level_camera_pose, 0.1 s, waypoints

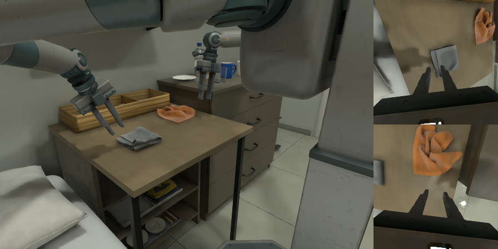R 84 288 1090, -12 98 -12, 68 17 71, 49. L -254 313 768, 31 90 32, 67 -44 60, 32. Base. Camera 1160, 0 37 93, 100 1 0
R521572523488598488568517571049 L437578442531590532567456560032 B500500500

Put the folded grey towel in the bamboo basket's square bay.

R503573506488598487569517570049 L437579442531590532566456560032
